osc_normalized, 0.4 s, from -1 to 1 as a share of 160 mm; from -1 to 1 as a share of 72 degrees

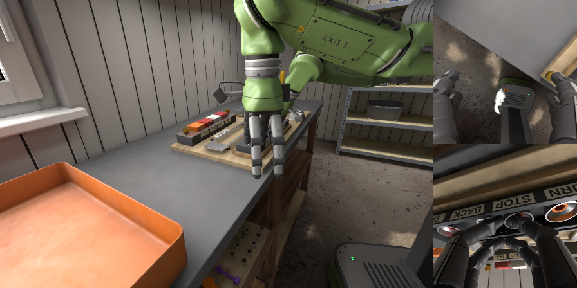R 576 -95 907, 41 -33 -85, 63 78 0, 0, tips 18 -8 146, 18 9 146, -18 7 147, -18 -7 147. L 599 218 968, 0 0 -100, 14 -99 0, 126, tips 18 74 147, 18 -74 147, -18 -74 147, -18 74 147. Base. Camera 614 591 1152, 18 -90 -40, -98 -17 -6

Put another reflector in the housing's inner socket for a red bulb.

[-0.006, -0.013, 0.093, 0.002, 0.007, 0.008, 0.90, 0.000, -0.027, 0.003, 0.000, 0.018, 0.001, 0.000, 0.026, 0.003, 0.000, -0.026, 0.003, 0.000, 0.000, 0.000, 0.000, 0.000, 0.000, -1.00, 0.000, 0.000, 0.000, 0.000, 0.000, 0.000, 0.000, 0.000, 0.000, 0.000, 0.000, 0.000, 0.000, 0.000, 0.000]
